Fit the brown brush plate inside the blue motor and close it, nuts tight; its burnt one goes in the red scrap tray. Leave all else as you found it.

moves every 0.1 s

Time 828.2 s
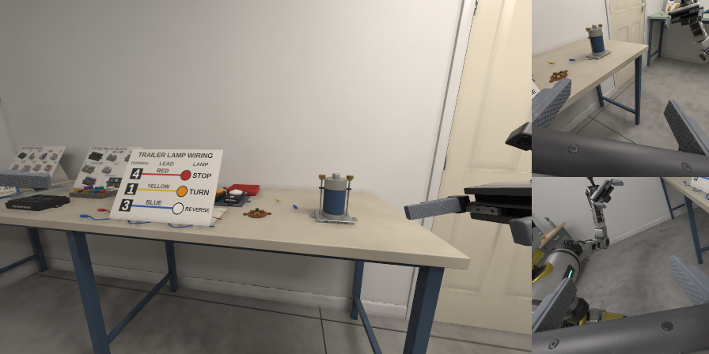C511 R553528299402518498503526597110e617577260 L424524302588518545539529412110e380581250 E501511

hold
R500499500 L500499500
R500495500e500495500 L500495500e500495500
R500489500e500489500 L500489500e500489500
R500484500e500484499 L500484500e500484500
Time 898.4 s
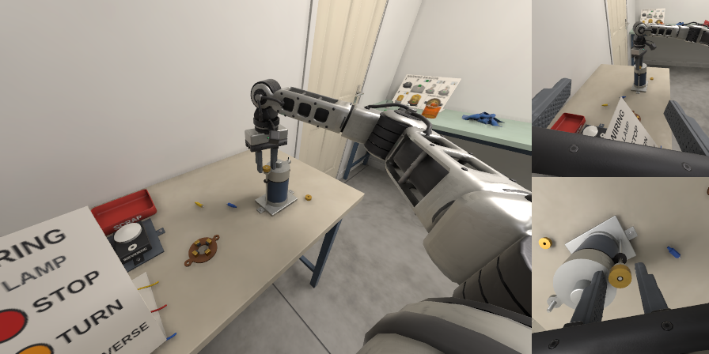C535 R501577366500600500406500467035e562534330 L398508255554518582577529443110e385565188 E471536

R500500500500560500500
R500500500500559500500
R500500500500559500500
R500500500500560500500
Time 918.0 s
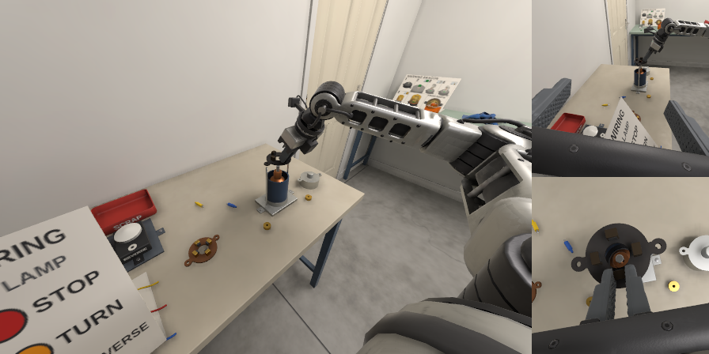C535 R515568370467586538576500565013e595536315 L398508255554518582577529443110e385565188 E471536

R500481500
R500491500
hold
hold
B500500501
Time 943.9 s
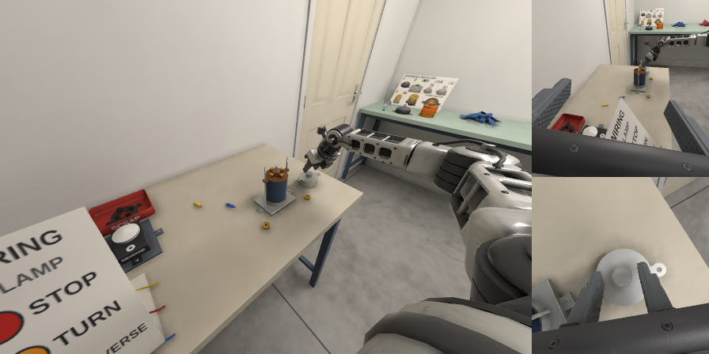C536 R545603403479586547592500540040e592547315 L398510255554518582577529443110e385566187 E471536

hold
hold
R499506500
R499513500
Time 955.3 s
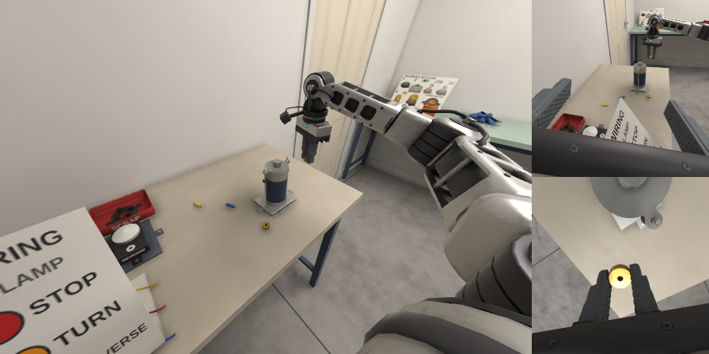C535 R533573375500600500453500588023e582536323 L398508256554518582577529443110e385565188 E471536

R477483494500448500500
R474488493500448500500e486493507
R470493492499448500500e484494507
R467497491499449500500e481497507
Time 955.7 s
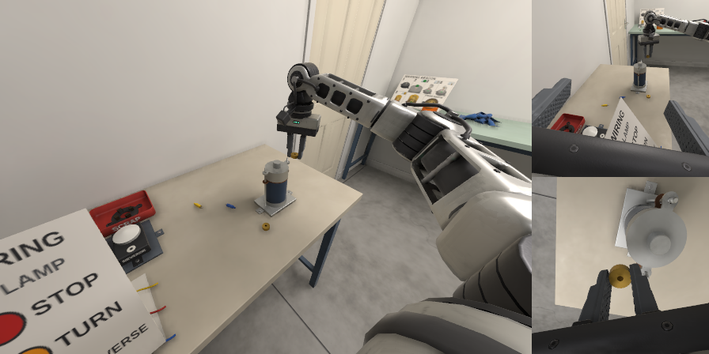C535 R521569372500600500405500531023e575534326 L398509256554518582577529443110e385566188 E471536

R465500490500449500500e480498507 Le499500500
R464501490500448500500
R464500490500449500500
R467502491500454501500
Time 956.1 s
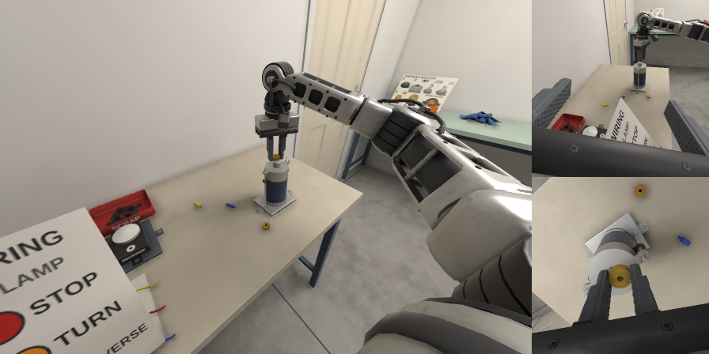C535 R506569368500600500409500458023e566532329 L398509256554518582577529443110e385565188 E471536

R473505493500462501500
R482508495500475500500
R492510498500488500500
R498509499
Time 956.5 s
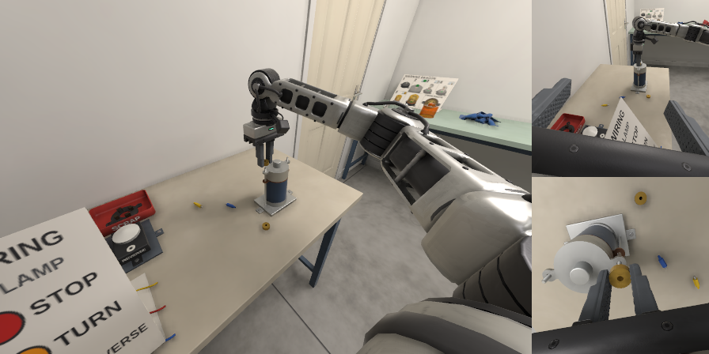C535 R500572366500600500427500432023e560534330 L398509256554518582577529443110e385565188 E471536

R501505500
hold
hold
hold
R500502500
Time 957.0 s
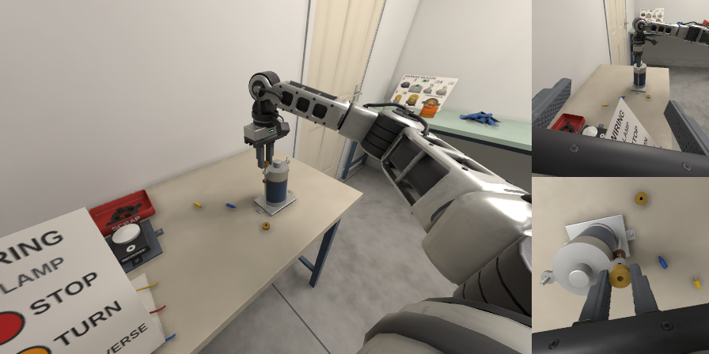C535 R500573366500600500427500432023e561534330 L398509256554518582577529443110e385565188 E471536

R500504500
R500506501501500500500
R500505501
R500503500
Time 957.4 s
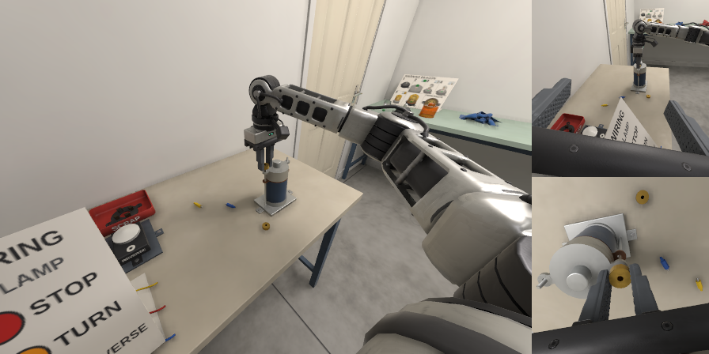C535 R500575366500600501427500432023e561535330 L398509256554518582577529443110e385565188 E471536

hold
hold
hold
R500504500
R500508500500504500500
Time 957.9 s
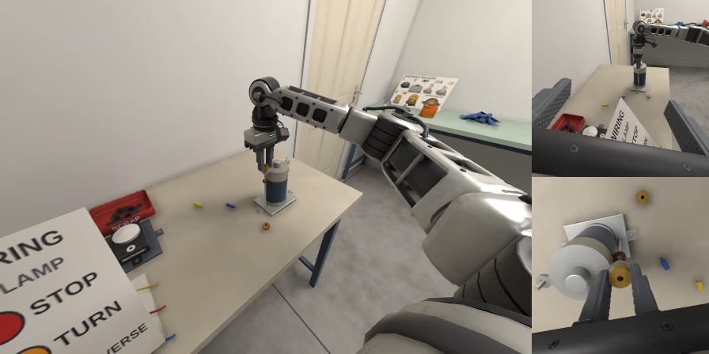C535 R500577366500600501426500432023e561535330 L398509256554518582577529443110e385565188 E471536

R500506500500524500500
R500502500500546501500
R500501500500557501500
R500501500499559501500
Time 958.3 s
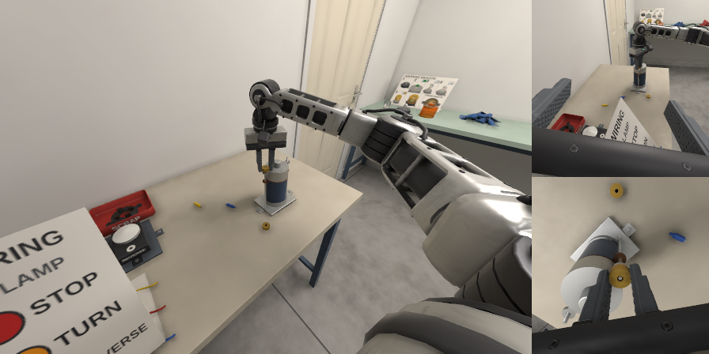C535 R500577366500600501400500492023e561537330 L398509256554518582577529443110e385565188 E471536

R500501500499559501500
R499501500500559501500
R499501500500559501500
R499501500500559501500
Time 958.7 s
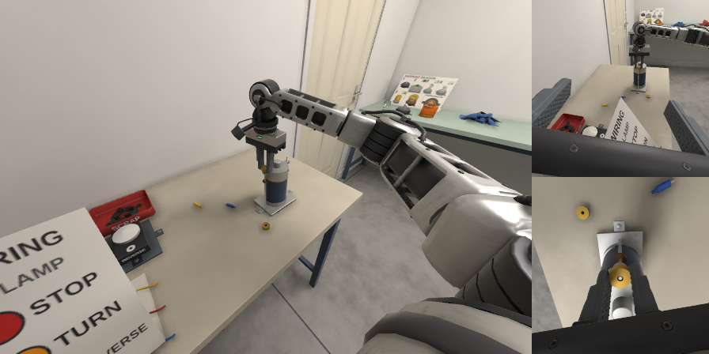C535 R500577366500600501430500571023e561537330 L398509256554518582577529443110e385565188 E471536

R499501500500559501500
R499501500500559501500
R499501500500559501500
R499501500500559501500
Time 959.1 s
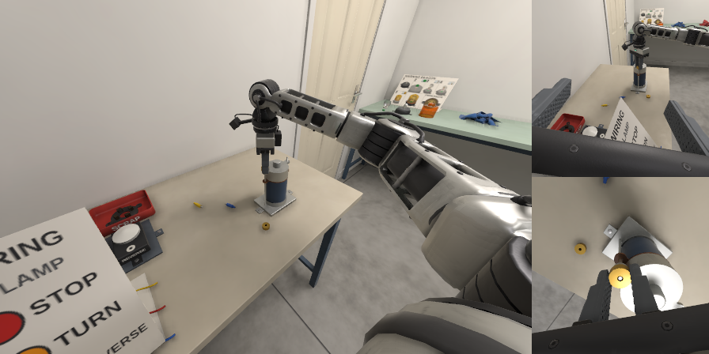C535 R500577366500600500509500600023e561538330 L398509256554518582577529443110e385565188 E471536

R499501500500559501500
R499501500500559501500
R499501500500559501500
R499501500500559501500
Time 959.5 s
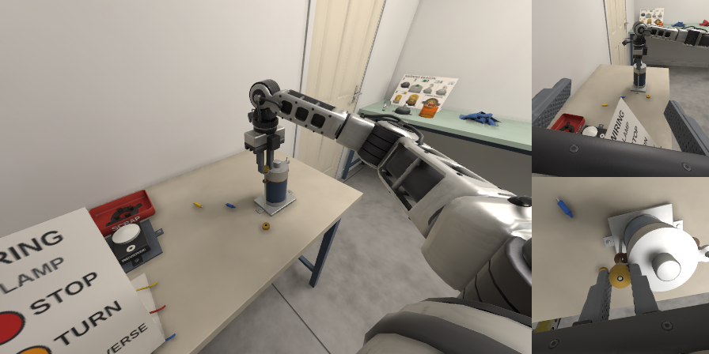C535 R500577366500600500582500557023e561539330 L398509256554518582577529443110e385565188 E471536

R499501500500559501500
R499501500500559501500
R499501500500559501500
R500501501500559501500
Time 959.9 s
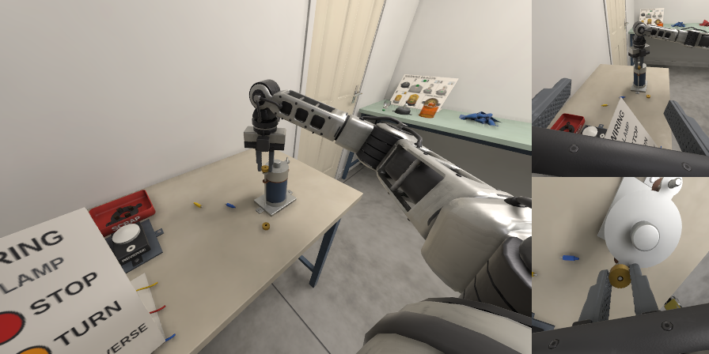C535 R500577366500600501597500475023e560541330 L398509256554518582577529443110e385565188 E471536

R500501501500558501500e501499500
R500501500500559501500
R500501500500559501500
R500501500500559501500
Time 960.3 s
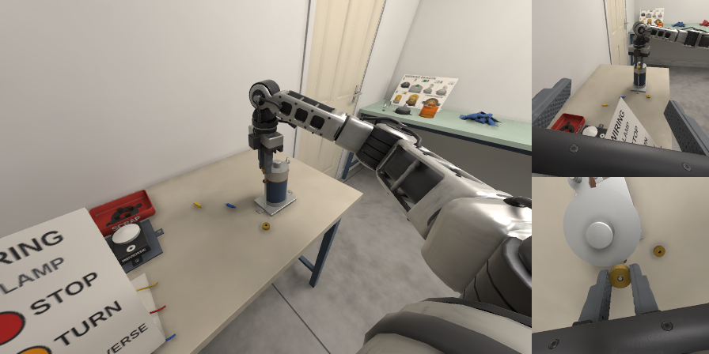C535 R500578366500600501543501410023e560541330 L398509256554518582577529443110e385565188 E471536

R500501500500559501500
R500501500500555501500
R500501500500535501500
R500501500500513500500
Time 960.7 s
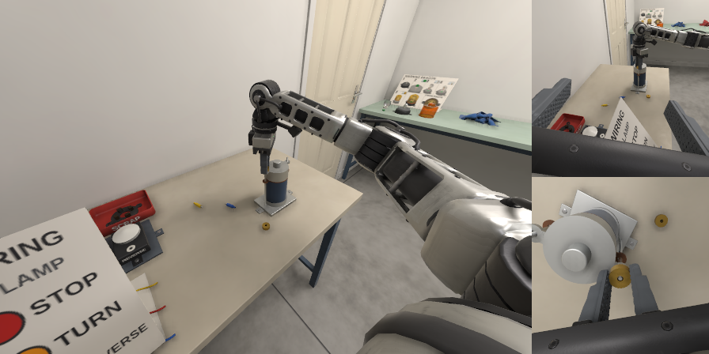C535 R500578366500600501481501402023e560542330 L398509256554518582577529443110e385565188 E471536

hold
R500501500500500500500
R500501500500500500511
hold
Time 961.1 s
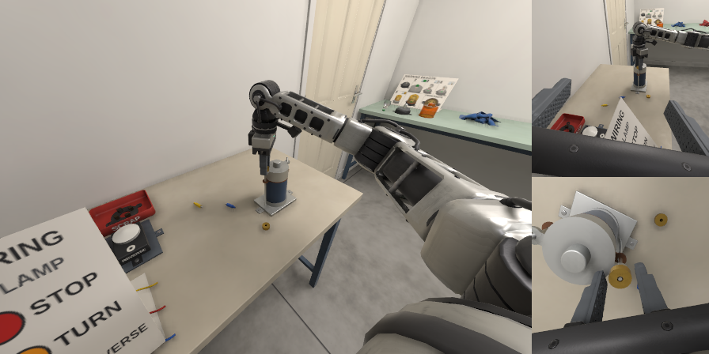C535 R500578366500600501481501402034e560542330 L398509256554518582577529443110e385565188 E471536

R500501500500496500500
R500500500500475500500
R500500500500452500500
R500499500500441500500
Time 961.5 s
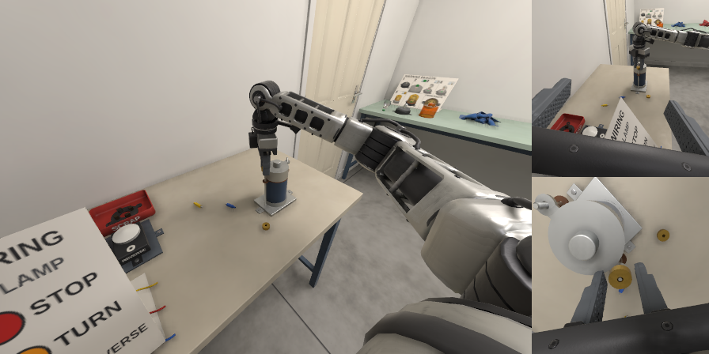C535 R500578366500600500527500404034e560542330 L398509256554518582577529443110e385565188 E471536

R500499500500440500500
R500499500501440500500
R500500500501439500500
R500500500500439500500
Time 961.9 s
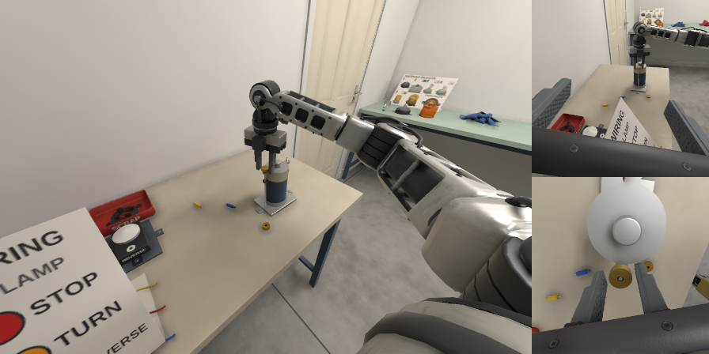C535 R500578366499600501592501461034e561541330 L398509256554518582577529443110e385565188 E471536

R500500500500439499500
R500500500501439500500
R500500500501439500500
R501500500500440500500
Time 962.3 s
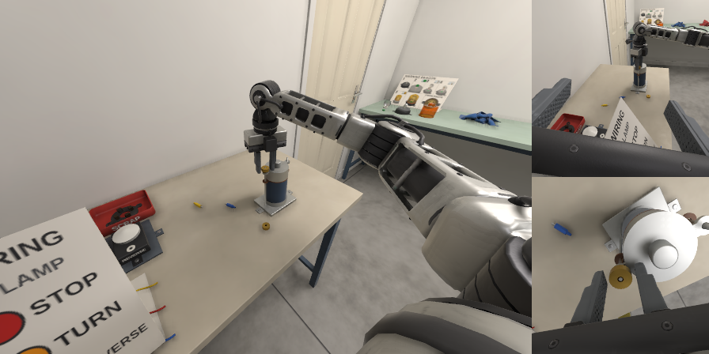C535 R500578366499600501588500547034e561540330 L398509256554518582577529443110e385565188 E471536

R500500500500440500500
R500500500500439500500
R500500500501439499500
R500500500501439500500
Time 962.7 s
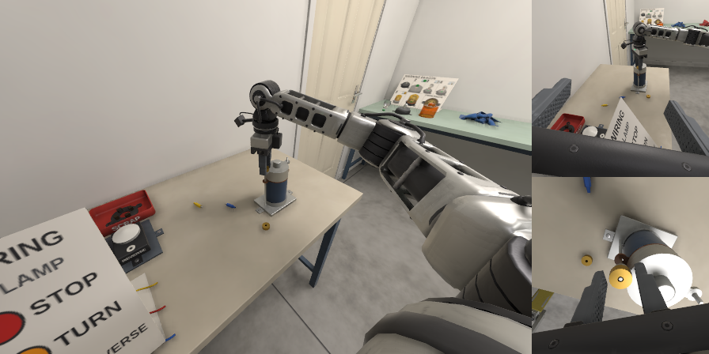C535 R500578366500600501518499598034e561539330 L398509256554518582577529443110e385565188 E471536

R500499500500439500500
R500499500500439500500
R499500500500439499500
R500500500501440499500
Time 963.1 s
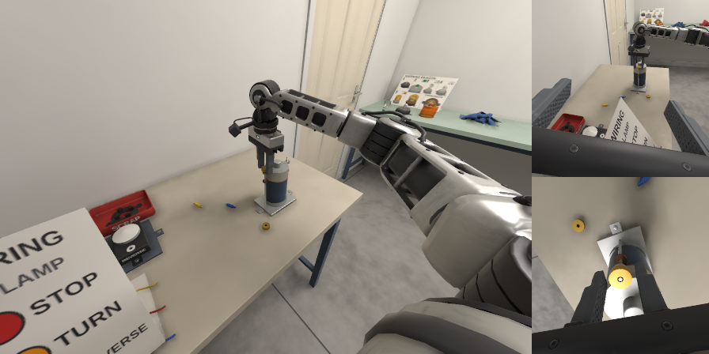C535 R500578366500600500434500575034e561538330 L398509256554518582577529443110e385565188 E471536

R500500500500440500500
R500500500500439500500
R500500500500443500466
R500500500500464500500
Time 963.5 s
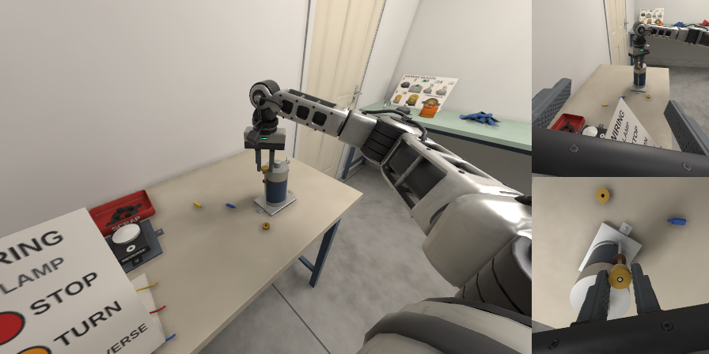C535 R500578366499600500400499503024e561537330 L398509256554518582577529443110e385565188 E471536

R500500500500487500500
hold
R500500501500504500500
R500500501500525500500
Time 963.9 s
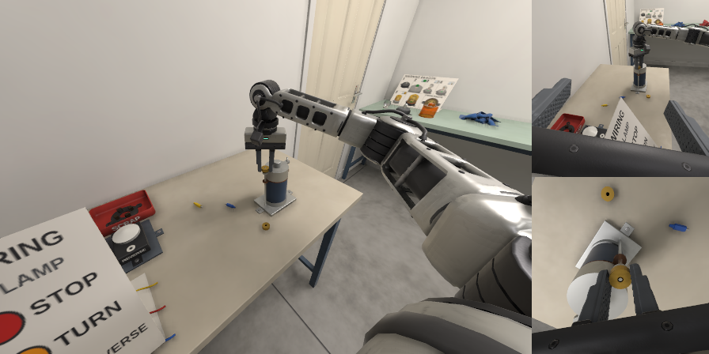C535 R500578366500600500400500504024e561537330 L398509256554518582577529443110e385565188 E471536

R500500501500548500500
R500500501500559500500
R500500501500561500500
R500500500500561500500
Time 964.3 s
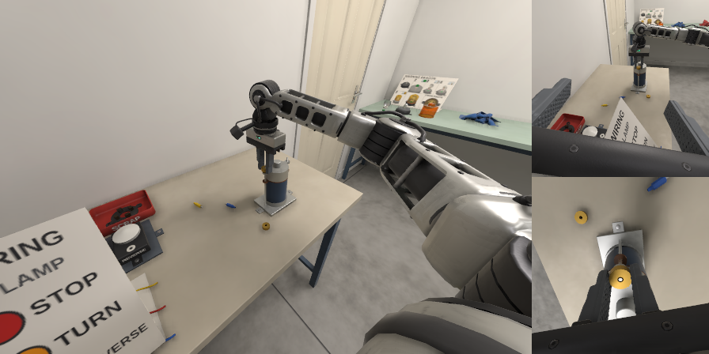C535 R500578366500600500437500578024e561538330 L398509256554518582577529443110e385565188 E471536

R500500500500561501500
R500500500500561501500
R500500500500561501500
R500500500500561500500
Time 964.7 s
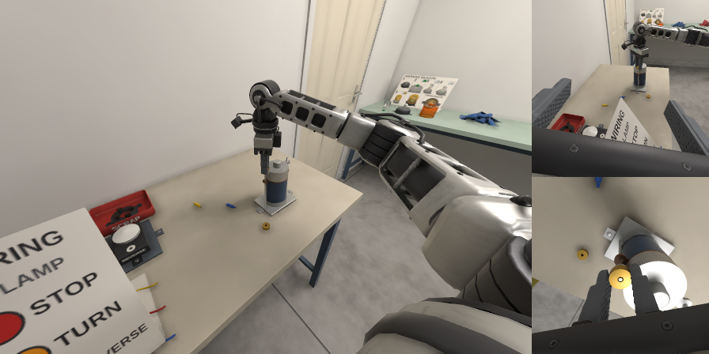C535 R500578366500600501521499598024e561539330 L398509256554518582577529443110e385565188 E471536

R500500500499561500500
R500500500499561501500
R500500500500561501500
R500500499500561501500e501500500
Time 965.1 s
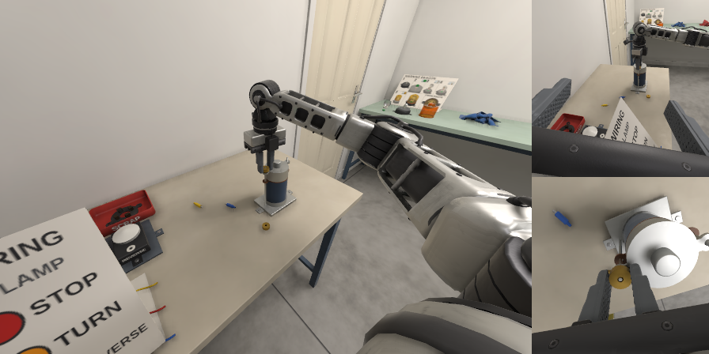C535 R500578366500600501590500544024e561540330 L398509256554518582577529443110e385565188 E471536

R500500499499561501500
R500500499499561501500
R500500499499561501500
R499500499500561501500
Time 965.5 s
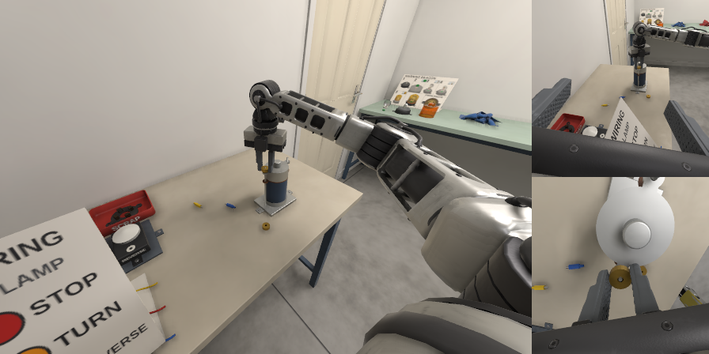C535 R500578366500600500590500457024e560540330 L398509256554518582577529443110e385565188 E471536

R499500499500561501500
R499500499500561501500
R499500500500561501500
R499500500500561501500
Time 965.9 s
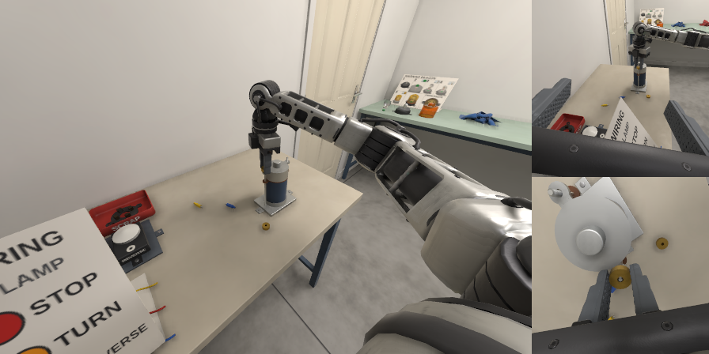C535 R500578366500600500523500403024e560542330 L398509256554518582577529443110e385565188 E471536

R499500500500557501500
R499500500500536501500
hold
hold
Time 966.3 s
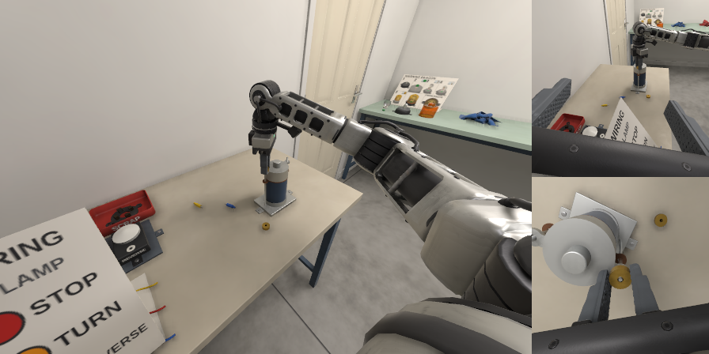C535 R500578366500600500480500402024e560543330 L398509256554518582577529443110e385565188 E471536

hold
R499500500500500500511
hold
hold
hold
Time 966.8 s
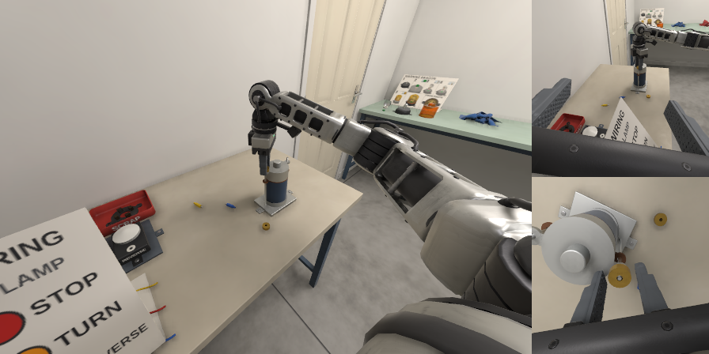C535 R500578366500600500480500402035e559543330 L398509256554518582577529443110e385565188 E471536

R501500500500487501500
R500500500500463500500
R500500500500446500500
R500500500500440500500
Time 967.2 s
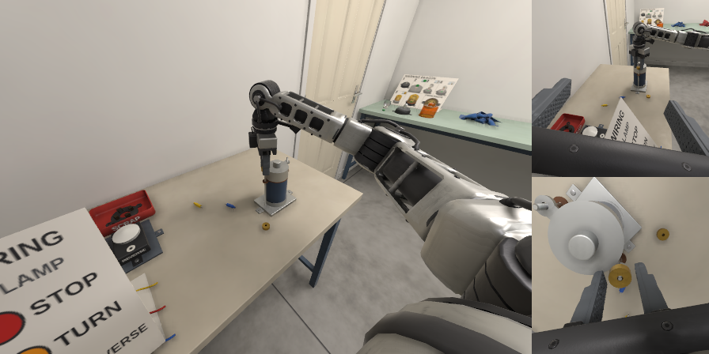C535 R500578366499600500526500403035e560542330 L398509256554518582577529443110e385565188 E471536

R501500500501439500500
R500500500501439500500
R500500500501439500500
R500500500500439499500
